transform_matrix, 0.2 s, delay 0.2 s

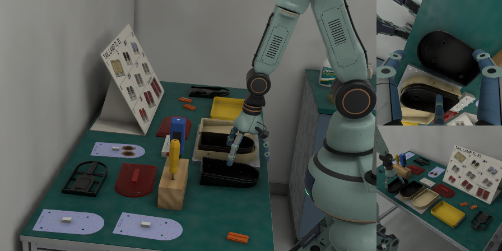R 284 4 86, 9 0 -100, 99 5 9, 142, tips 0 -80 146, 69 39 147, -69 40 146. Base. Camera 341 1593 871, 7 -91 -40, -99 -10 6
matrix: -0.045 0.995 0.094 0.284 0.999 0.046 -0.003 0.004 -0.007 0.093 -0.996 0.086; gripper: 0.142; thumb: 0.000 -0.080 0.146; index: 0.069 0.039 0.147; middle: -0.069 0.040 0.146
base: 0.000 0.000 0.000

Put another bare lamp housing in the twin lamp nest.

matrix: -0.047 0.993 0.110 0.282 0.999 0.046 0.005 0.023 -0.001 0.110 -0.994 0.069; thumb: 0.000 -0.079 0.146; middle: -0.069 0.040 0.147
